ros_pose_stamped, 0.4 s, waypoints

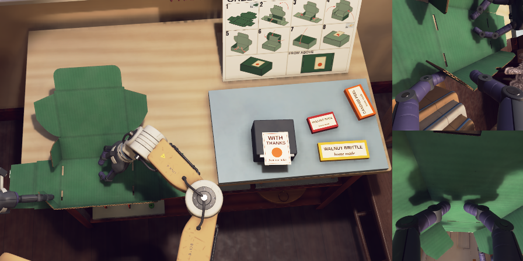R 497 -56 18, -3 59 -80, -100 -7 -1, 19, tips 0 -19 146, 0 17 146. L 398 96 71, 20 -70 -69, -15 -72 68, 35, tips 0 26 146, 0 -26 147. Base. Camera 65 -317 1389, 37 -2 -93, -3 -100 1
right_pose: {position: {x: 0.4973, y: -0.0555, z: 0.0180}, orientation: {x: -0.695, y: 0.647, z: 0.227, w: 0.217}}
right_gripper: {position: 0.0189}
right_thumb: {thumb_x: 0.0000, thumb_y: -0.0189, thumb_z: 0.1456}
right_index: {index_x: 0.0000, index_y: 0.0166, index_z: 0.1461}
left_pose: {position: {x: 0.3977, y: 0.0957, z: 0.0714}, orientation: {x: 0.918, y: -0.033, z: 0.123, w: 0.376}}
left_gripper: {position: 0.0351}
left_thumb: {thumb_x: 0.0000, thumb_y: 0.0261, thumb_z: 0.1460}
left_index: {index_x: 0.0000, index_y: -0.0257, index_z: 0.1469}
base: {forward: 0.0000, left: 0.0000, turn_left: 0.000}

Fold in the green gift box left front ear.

right_pose: {position: {x: 0.4964, y: -0.0557, z: 0.0078}, orientation: {x: -0.694, y: 0.650, z: 0.226, w: 0.212}}
right_gripper: {position: 0.0425}
right_thumb: {thumb_x: 0.0000, thumb_y: -0.0249, thumb_z: 0.1473}
right_index: {index_x: 0.0000, index_y: 0.0336, index_z: 0.1501}
left_pose: {position: {x: 0.4264, y: 0.0547, z: 0.0614}, orientation: {x: 0.917, y: -0.008, z: 0.107, w: 0.384}}
left_gripper: {position: 0.0337}
left_thumb: {thumb_x: 0.0000, thumb_y: 0.0253, thumb_z: 0.1459}
left_index: {index_x: 0.0000, index_y: -0.0251, index_z: 0.1460}
base: {forward: 0.0000, left: 0.0001, turn_left: 0.000}
